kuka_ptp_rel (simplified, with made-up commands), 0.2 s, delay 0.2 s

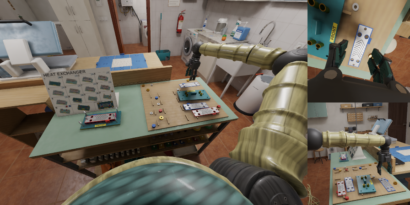R joints 122 63 48 82 -73 -80 -70, 774 -597 108, -1 1 -100, 99 -13 -1, 68. Torso joints 607. Base. Head -19 46. Camera 126 -28 597, 66 -23 -71, -33 -94 0

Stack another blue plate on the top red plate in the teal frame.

PTP_REL {A1 -0.32, A2 -0.06, A3 -0.18, A4 -0.25, A5 0.07, A6 0.42, A7 -0.24}
